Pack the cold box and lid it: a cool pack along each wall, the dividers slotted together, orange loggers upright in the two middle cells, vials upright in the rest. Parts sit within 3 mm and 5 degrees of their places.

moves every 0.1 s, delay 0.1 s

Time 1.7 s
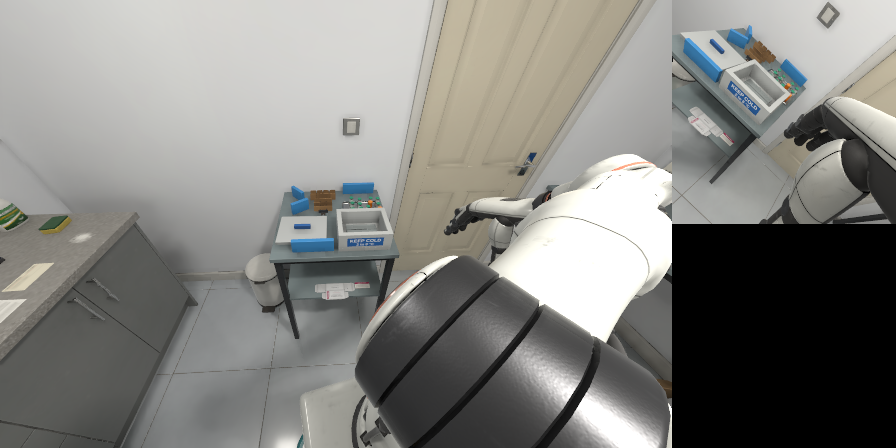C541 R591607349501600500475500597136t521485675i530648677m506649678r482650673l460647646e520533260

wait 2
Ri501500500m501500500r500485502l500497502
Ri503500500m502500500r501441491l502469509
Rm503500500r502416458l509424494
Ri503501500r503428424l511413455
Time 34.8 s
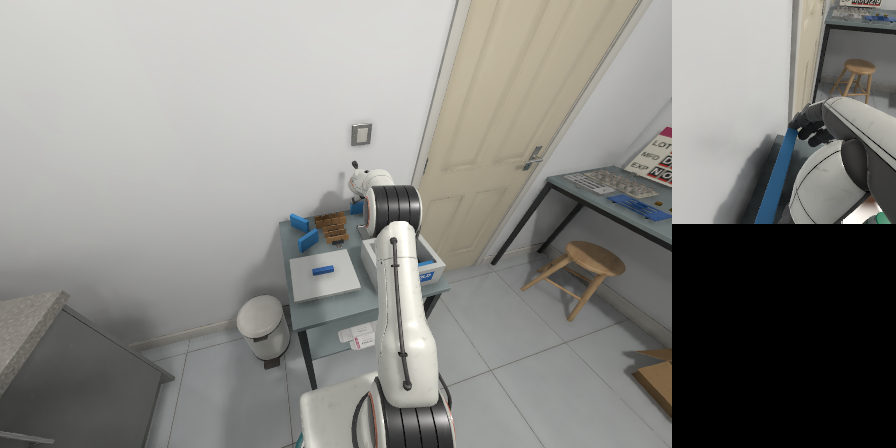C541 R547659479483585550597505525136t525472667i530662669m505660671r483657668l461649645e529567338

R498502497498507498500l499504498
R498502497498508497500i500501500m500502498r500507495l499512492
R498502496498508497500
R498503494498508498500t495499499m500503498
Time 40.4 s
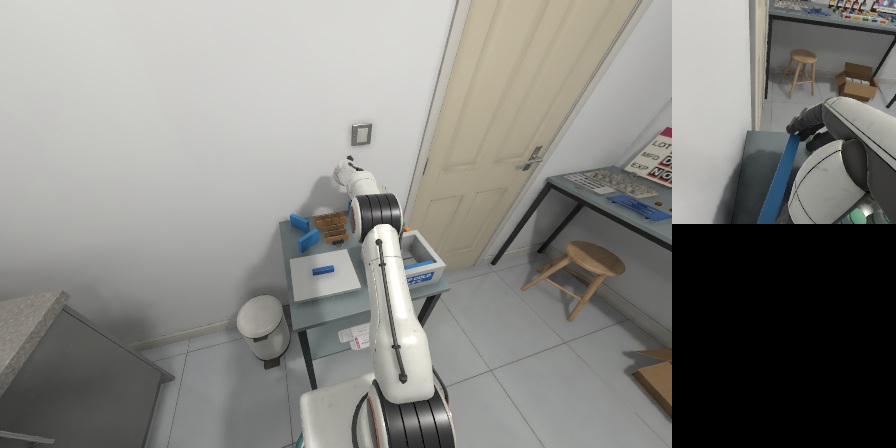C541 R546658473499590543600504494136t524472670i530657673m505658674r483648673l460646646e523575343

Rt499506502i500497502m500497501
Rt499500500i500499500m500500501
Rt500499499i500501499m500501499r500501500l500501499
R500503498499501497500t499501500i500499500m500499500r500499500l500499500
R500501499t499501500i500501500m500500499r500501500l500501499
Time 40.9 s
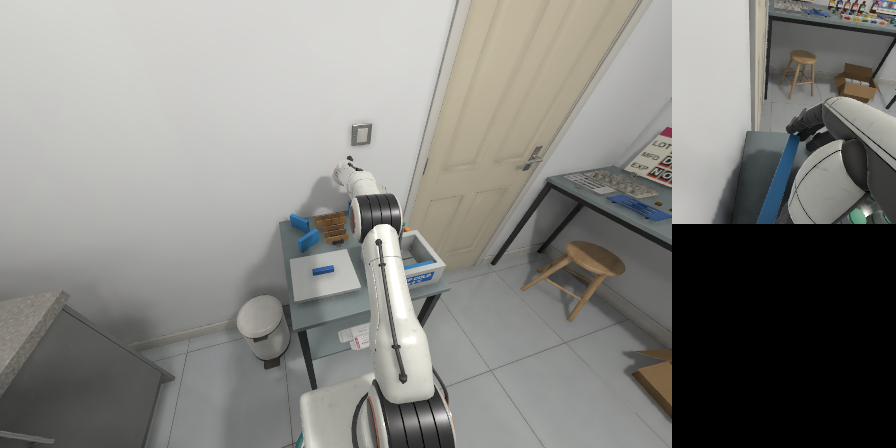C541 R546658473500591542600504494136t525470669i531657672m505658674r483649673l460646646e523575343

R500498499t499500500i500501499m500501499r500501500l500502499
R500495499t498495495i500506495m500507495r500509495l500510494
R500490499t503491491i499513491m500511491r500519488l500517488
R500482498t502489491i499512491m500511491r500517489l500515488
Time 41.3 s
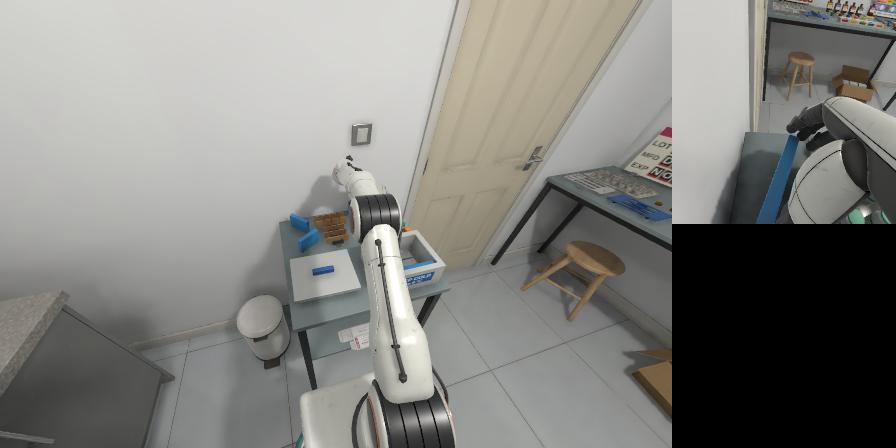C541 R546657473501591542600502493136t524469669i531658671m505660673r483651672l460649644e523576343

R501476495t497494496r500509493l500511490
R503477492501495500500t494497499i500502498r500506495
R504482490500488500500t496502501i500500499m500500499l499505496
R506485486500485500500l499505496
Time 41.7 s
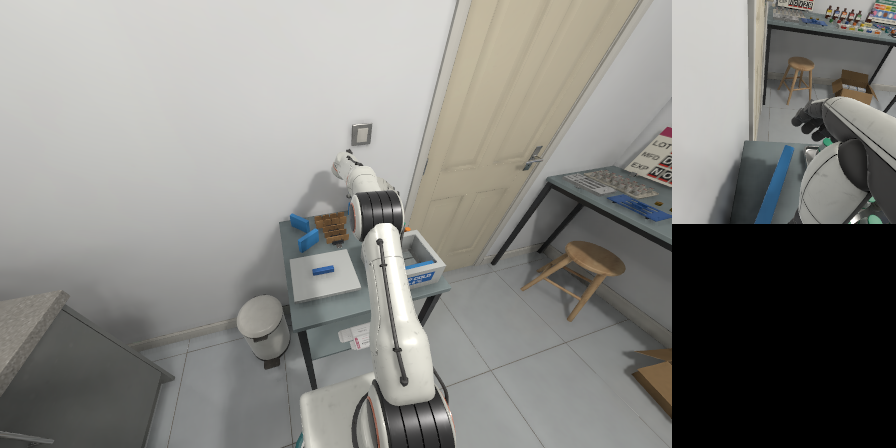C541 R546648471499591542600501499136t522461662i530670663m505671664r482669660l461662634e524567337

R506485484500484500500t500501500
R506486484500485500500
R505488485500487500500
R504491489500490500500
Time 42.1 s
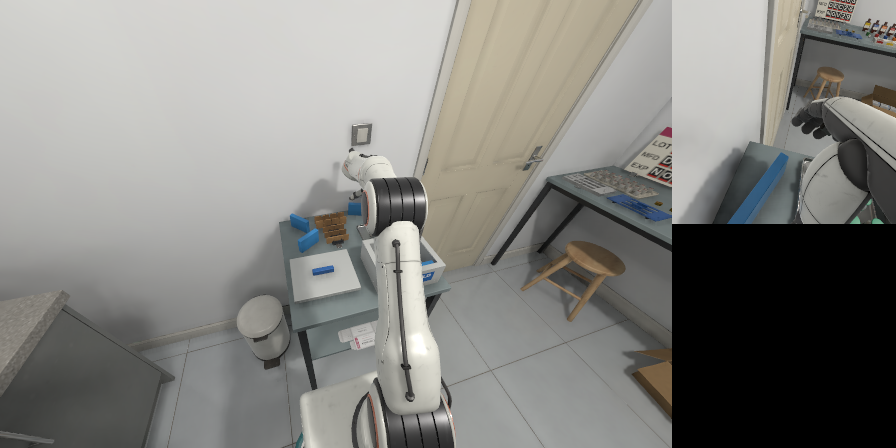C541 R548642465490591541598501522136t521463663i530670662m505670663r482671658l460666632e529555326

R503493492500493500500
hold
hold
hold
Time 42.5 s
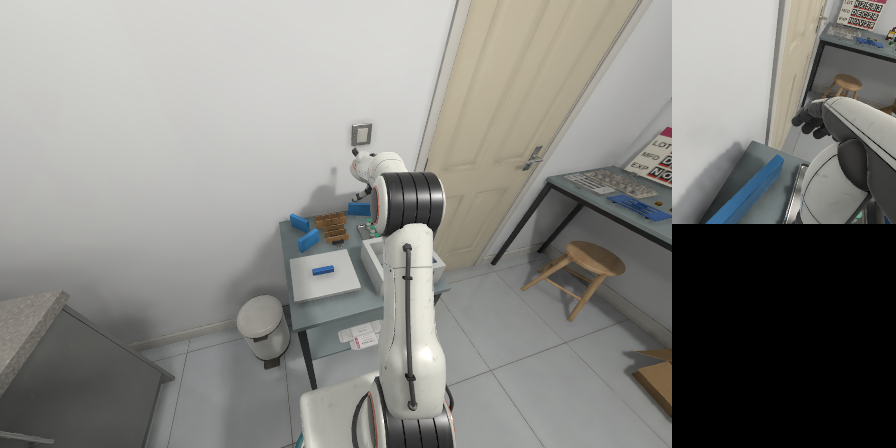C541 R549641462486591540595501530136t521463663i530670662m505670663r482671658l460666632e530552323

hold
hold
Rt500502501i501497503m501499501r500498501
Rt504507506i502489509m501494505r499467508l500490508
Rt498515510i503484512m502487510r500413492l503447520
